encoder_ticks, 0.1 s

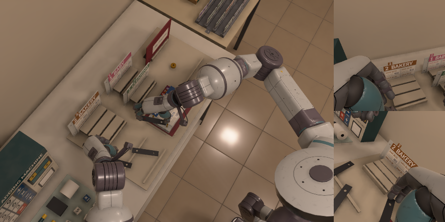R joints 116 33 -68 113 62 -83 46, 722 38 102, -1 0 -100, 87 50 -1, 83, tips 21 6 153, 30 108 155, 6 111 154. L joints 119 66 -59 112 83 -75 65, 740 261 208, -1 -46 -89, -98 -15 9, 16, tips 21 -40 153, 30 -76 154, 6 -76 154. Torso joints 282. Base. Camera 413 494 1386, 20 -37 -91, -76 -64 9
3372,2418,1280,3332,2758,1100,2567,83,21,6,153,30,108,155,6,111,154,3397,2799,1373,3325,2987,1194,2783,16,21,-40,153,30,-76,154,6,-76,154,282,0,0,2048

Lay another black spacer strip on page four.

3376,2420,1275,3361,2715,1037,2688,69,22,18,153,30,99,154,6,108,154,3397,2799,1373,3326,2987,1194,2784,16,21,-40,153,29,-76,154,6,-76,154,282,0,0,2048
